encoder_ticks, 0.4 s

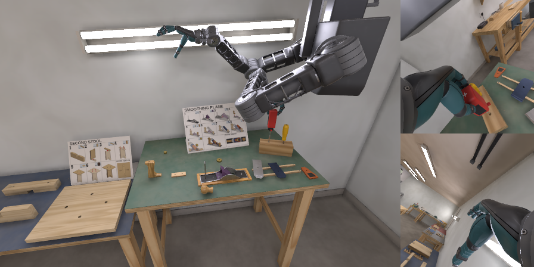R joints 67 -2 -43 78 1 -45 37, 720 127 648, 75 34 -57, 52 24 82, 96, tips 15 -12 123, 21 106 124, 4 106 125, -13 107 122. L joints 57 9 -85 110 96 -95 -75, 197 -64 268, 0 4 -100, 100 4 0, 36, tips 15 -20 124, 23 -71 125, 5 -71 125, -10 -43 56. Torso joints 597. Base. Camera 284 990 680, 29 -83 -47, -95 -30 -5
2806,2021,1558,2940,2059,1537,2472,96,15,-12,123,21,106,124,4,106,125,-13,107,122,2697,2147,1086,3295,3138,970,1192,36,15,-20,124,23,-71,125,5,-71,125,-10,-43,56,597,0,0,2048

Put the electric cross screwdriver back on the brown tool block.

2806,2021,1558,2940,2059,1537,2472,96,15,-12,123,21,106,124,4,106,125,-13,107,122,2670,2152,1053,3261,3098,993,1149,20,19,-60,109,21,-50,118,6,-52,118,-10,-43,56,597,0,0,2048
